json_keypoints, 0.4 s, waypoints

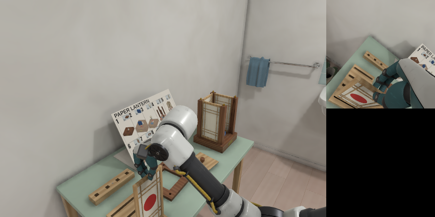R 549 -295 271, 0 0 -100, 94 -33 0, 4, tips 15 37 125, 23 56 125, 6 55 126, -10 41 57, -22 41 51. Base. Camera 311 144 714, 34 -84 -43, -93 -36 -4
{"arm": {"points": [549.4, -294.7, 391.0, 538.3, -291.0, 271.0, 560.7, -298.8, 271.0], "thumb": [15.0, 36.8, 124.7], "index": [23.5, 55.5, 125.4], "middle": [6.4, 55.4, 125.9], "ring": [-10.0, 41.2, 56.8], "little": [-21.7, 41.1, 51.3]}, "base": [0.0, 0.0, 0.000]}

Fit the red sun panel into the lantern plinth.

{"arm": {"points": [549.8, -295.5, 414.5, 540.0, -291.3, 294.5, 558.9, -297.9, 294.4], "thumb": [15.9, 46.7, 121.6], "index": [22.4, 49.6, 123.6], "middle": [6.0, 50.1, 123.6], "ring": [-10.3, 42.8, 55.6], "little": [-21.1, 40.6, 51.7]}, "base": [0.1, -0.1, 0.000]}
